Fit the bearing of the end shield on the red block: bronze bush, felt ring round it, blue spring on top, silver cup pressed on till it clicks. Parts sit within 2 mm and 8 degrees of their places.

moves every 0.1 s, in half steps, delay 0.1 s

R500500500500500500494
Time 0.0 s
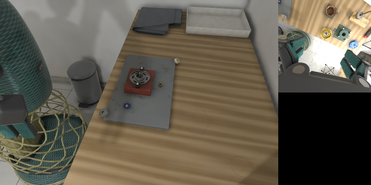C548 R451570275500600499496499400112e407493387

R505502510e490496503
R514504525500500500491e474490505
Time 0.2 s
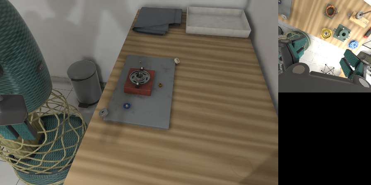C548 R451571276500600499496499400106e406493387

R526506549e455482511
R538510573500502500494e439478513
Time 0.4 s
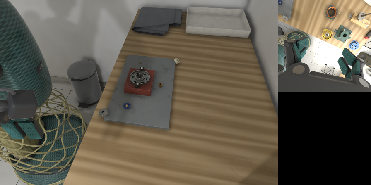C548 R454572281500600500496500400100e402491388

R546514586500504500500e434478511
R549516590500504500494e449484515
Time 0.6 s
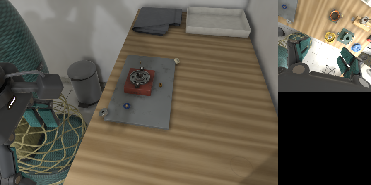C548 R459573290500600499494499400093e395489390

R552518589e456486509
R551520590501502498494e463490507
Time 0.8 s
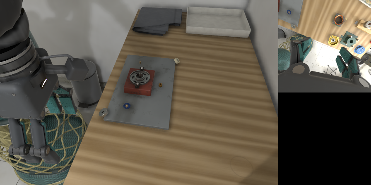C548 R466576303500600499493499400084e390488391

R549522590501504498500e465490497
R551522590503504499494e463486479
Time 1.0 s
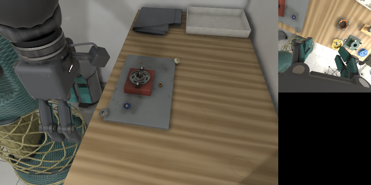C548 R470578310500600498492498400081e387487392

R552522589503504499500e475490482
R550524588501502498494e490496494
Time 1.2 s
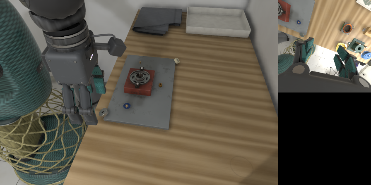C548 R476580320500600499490499400074e384486390

R550526588501502498500e497498492
R551528590503504499494e508502497
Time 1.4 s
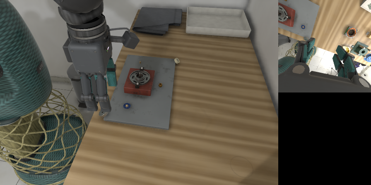C548 R483584333500600499489499401065e384486390

R550530586503504499500e513502494
R550532586502504501494e519504496
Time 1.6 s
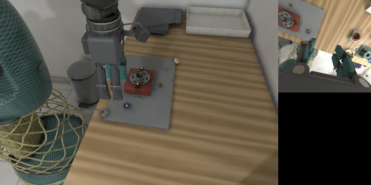C548 R487587340500600499488499401061e385486391

R549534585
R549536585501502498495e529510509
